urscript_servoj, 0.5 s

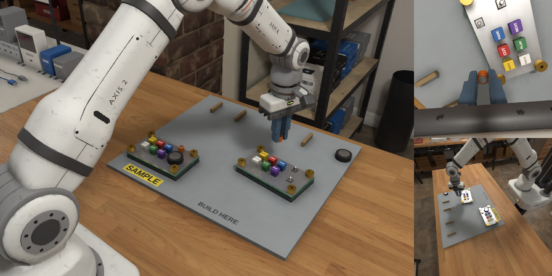R joints 6 43 87 0 49 106, 668 -68 945, 1 0 -100, -92 38 -1, 15. Torso joints 539. Base. Camera -94 -450 1508, 64 52 -57, 63 -78 0
servoj([0.1128, 0.7495, 1.5185, 0.0013, 0.8587, 1.8476])
rq_move(220)
set_torso([0.539])
set_base([0.000, 0.000, 0.0000])

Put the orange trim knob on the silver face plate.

servoj([0.2279, 0.7172, 1.5843, 0.0008, 0.8239, 1.5003])
rq_move(239)
